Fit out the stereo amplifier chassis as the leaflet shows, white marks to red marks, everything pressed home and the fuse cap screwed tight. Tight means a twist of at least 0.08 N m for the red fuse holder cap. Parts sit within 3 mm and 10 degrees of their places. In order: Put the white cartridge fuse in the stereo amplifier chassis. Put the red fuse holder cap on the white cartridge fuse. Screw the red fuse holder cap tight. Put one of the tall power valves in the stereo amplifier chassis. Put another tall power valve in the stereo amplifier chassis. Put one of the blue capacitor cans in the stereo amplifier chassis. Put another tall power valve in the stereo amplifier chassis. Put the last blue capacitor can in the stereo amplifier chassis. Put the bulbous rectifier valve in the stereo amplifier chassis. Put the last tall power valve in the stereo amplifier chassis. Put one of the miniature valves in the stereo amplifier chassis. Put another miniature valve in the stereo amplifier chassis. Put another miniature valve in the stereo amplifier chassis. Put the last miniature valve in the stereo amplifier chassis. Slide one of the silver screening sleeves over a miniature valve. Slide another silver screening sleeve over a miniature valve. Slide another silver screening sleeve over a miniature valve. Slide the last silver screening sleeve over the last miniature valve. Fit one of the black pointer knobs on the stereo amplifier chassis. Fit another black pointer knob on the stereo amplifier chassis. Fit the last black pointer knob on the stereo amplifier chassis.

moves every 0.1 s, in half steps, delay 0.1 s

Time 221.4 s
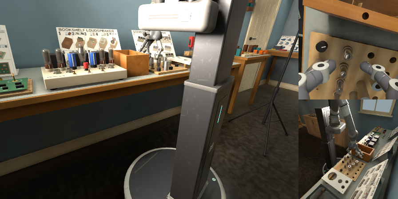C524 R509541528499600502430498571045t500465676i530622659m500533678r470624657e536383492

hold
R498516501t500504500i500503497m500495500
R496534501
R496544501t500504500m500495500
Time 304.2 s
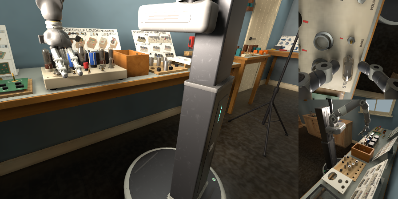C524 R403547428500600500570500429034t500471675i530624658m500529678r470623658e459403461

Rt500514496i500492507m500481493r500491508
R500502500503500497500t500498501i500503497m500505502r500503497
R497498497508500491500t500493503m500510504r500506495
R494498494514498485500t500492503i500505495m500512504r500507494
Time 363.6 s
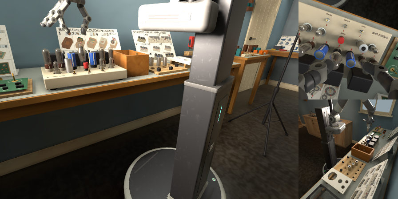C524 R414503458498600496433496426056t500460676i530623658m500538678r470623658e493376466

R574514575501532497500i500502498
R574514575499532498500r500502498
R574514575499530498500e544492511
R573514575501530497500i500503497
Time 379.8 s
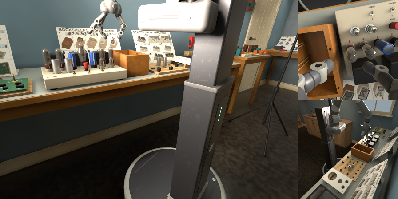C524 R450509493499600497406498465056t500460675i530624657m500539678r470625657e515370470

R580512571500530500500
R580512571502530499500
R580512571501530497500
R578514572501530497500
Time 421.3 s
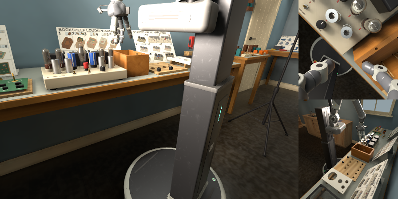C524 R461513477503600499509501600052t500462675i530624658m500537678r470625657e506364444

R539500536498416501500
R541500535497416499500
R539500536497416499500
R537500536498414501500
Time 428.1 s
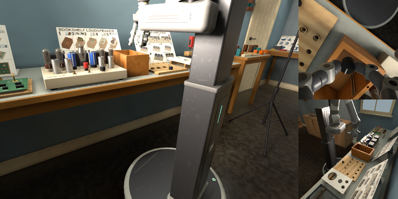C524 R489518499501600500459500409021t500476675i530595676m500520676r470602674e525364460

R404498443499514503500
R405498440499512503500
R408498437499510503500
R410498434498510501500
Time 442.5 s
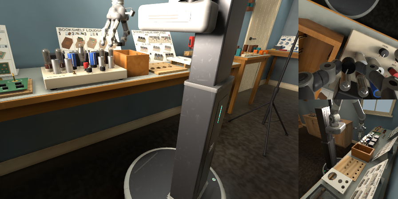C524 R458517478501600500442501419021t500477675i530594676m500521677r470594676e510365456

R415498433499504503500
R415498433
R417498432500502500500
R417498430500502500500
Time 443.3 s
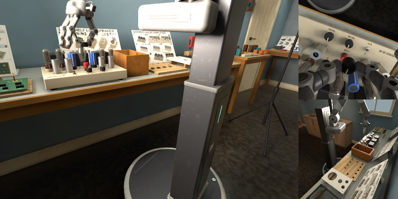C524 R422516447501600500438500422021t500477675i530594676m500521677r470594676e488372451

R440546444
R464574467499502503500
R489592491
R503584501
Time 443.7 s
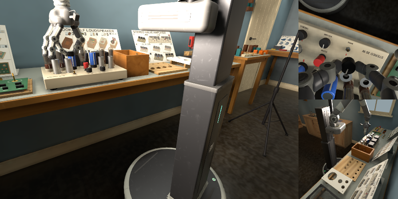C524 R411528436501600500437501423021t500477675i530594676m500521677r470594676e474381448

R503562501
R503532501
R503510501
hold
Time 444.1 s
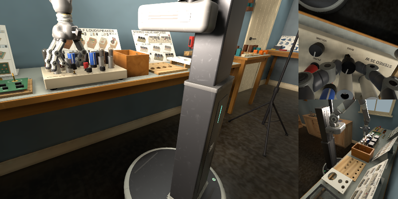C524 R411540436500600499437500423021t500477675i530594676m500521677r470594676e466389448

hold
R503504501500496500500
R503510501500494500500
R503512501
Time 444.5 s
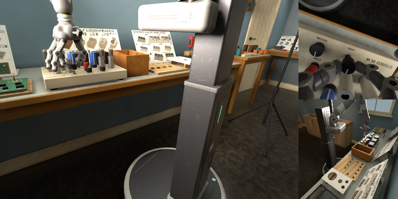C524 R411540436500600500438500421021t500477675i530594676m500521677r470594676e466389449

R500510500
R500510500
R500508500
R501508502
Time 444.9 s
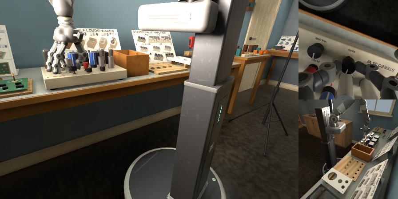C524 R411543436500600499439500421021t500477675i530594676m500521677r470594676e464391449

R501506502
R503506501
hold
hold
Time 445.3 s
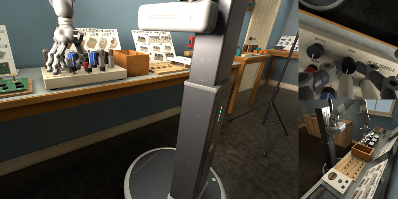C524 R411543436500600499439499421020t500477675i530594676m500521677r470594676e464391449

R502500499
R502496499
R501494502
R501492502
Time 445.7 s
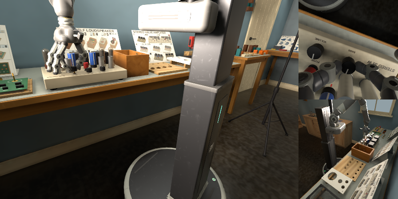C524 R412543436500600499439500421021t500477675i530594676m500521677r470594676e464391449

R500500500
R500506500
R500510500
R500508500
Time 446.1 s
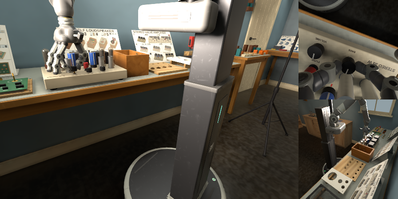C524 R411543437500600499439500421021t500477675i530594676m500521677r470594676e464391449

hold
hold
R500500500
R502492499
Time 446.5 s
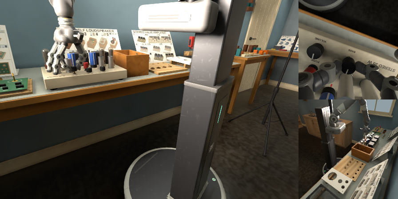C524 R411543437500600500439500421021t500477675i530594676m500521677r470594676e464391449

R502490499
R500490500
R500494500
hold
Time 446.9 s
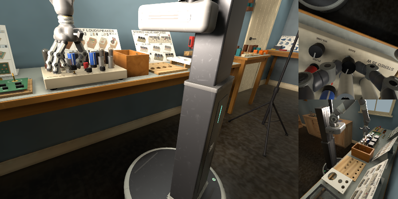C524 R412541436500600500439500421021t500477675i530594676m500521677r470594676e465390449

hold
R500502500
R502506499498498501500
hold
R500502500
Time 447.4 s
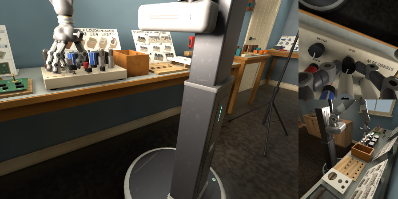C524 R412542436500600499439499421021t500477675i530594676m500521677r470594676e465390449

R500504500
R500506500
R500508500
R500508500
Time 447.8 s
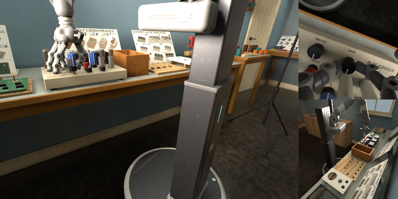C524 R412543436500600499439499420021t500477675i530594676m500521677r470594676e464391449

hold
hold
hold
R500506500
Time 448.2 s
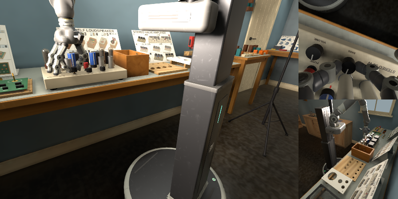C524 R412544436500600499439499420021t500477675i530594676m500521677r470594676e464391449

R500512500
R500514500
R501514502
R501512502
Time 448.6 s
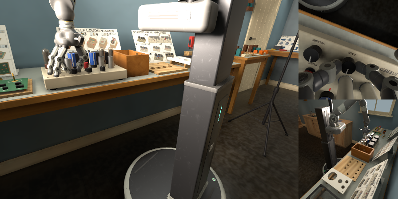C524 R412546436500600499439499420020t500477675i530594676m500521677r470594676e462393449

R500516500
R500518500
R500514500
R500508500
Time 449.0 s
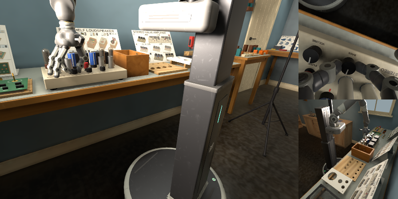C524 R412547436499600499439499420020t500477675i530594676m500521677r470594676e462393449

R500500500
R500496500
R500494500
hold
hold
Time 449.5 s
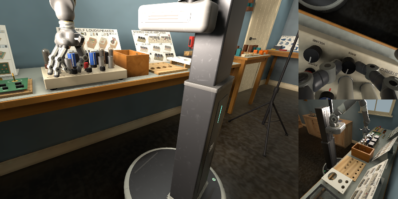C524 R412546436500600499439499420021t500477675i530594676m500521677r470594676e462393449

R500498500t500514495m500478491
Rt500501500m500499500
Rt500499500m500501500
R500500500t500497500m500502500
R500500500t500497499m500503499
R500494500t500492500i500509496m500508500r500509496
R501474502t500485500i500519490m500515500r500517491
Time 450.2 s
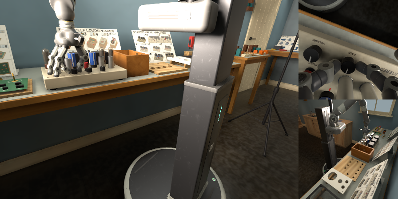C524 R412546436500600499439499420028t500474675i530594676m500525677r470595676e462393449

R501452502t500487500i500518490m500512500r500517491
R500430500t500491500i500516490m500508500r500516489
R501414497i500513490r500515489
R503408497i500511492r500512491
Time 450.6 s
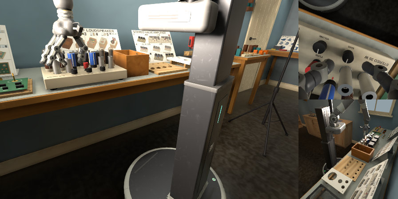C524 R412534436499600499439499420053t500461675i530615665m500537678r470614666e468387449

R508408491i500508494
R515414476r500503497
R524422465
R523440465
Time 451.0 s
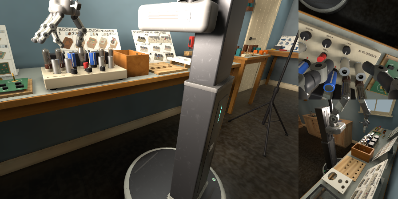C524 R414514433499600499439498420054t500460675i530624658m500538678r470622659e481375447

R517460474r500504496
R510482486
hold
R500500500
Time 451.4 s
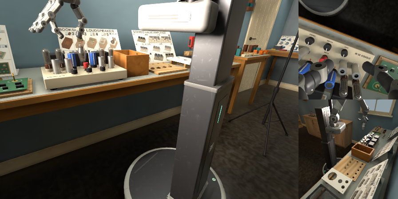C524 R417507428499600499440499420054t500460675i530624657m500538678r470622660e489370443

hold
hold
hold
hold
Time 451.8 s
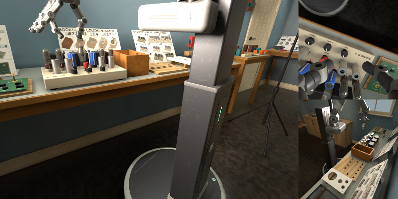C524 R417507428500600499439499420054t500460675i530624657m500538678r470622660e489370443

hold
hold
hold
hold
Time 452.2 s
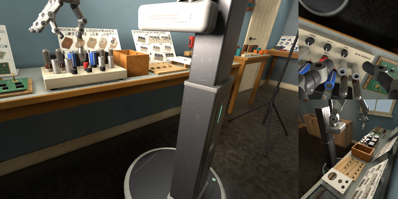C524 R417507428500600499439499420054t500460675i530624657m500538678r470622660e489370443

hold
hold
hold
hold
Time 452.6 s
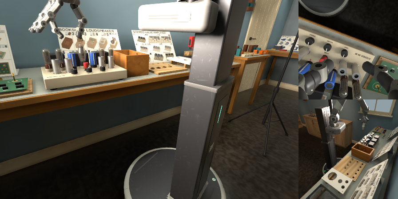C524 R417507428500600499439499420054t500460675i530624657m500538678r470622660e489370443

done
